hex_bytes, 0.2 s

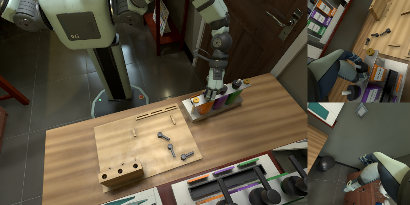R -628 296 293, 1 100 -1, -22 -1 -98, 81, tips 13 -10 103, 18 89 104, 3 90 105, -11 90 102. L 206 593 418, 0 100 1, 9 -1 100, 34, tips 13 -17 104, 20 -64 105, 5 -65 105, -8 -34 54. Base. Camera 1536, -3 84 54, 100 3 0

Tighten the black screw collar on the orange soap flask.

8048058028008008000008008008008008008008008008008008008007F67FD8068008008007FE7FE88180D8007C680A8017D3807800800832800800800
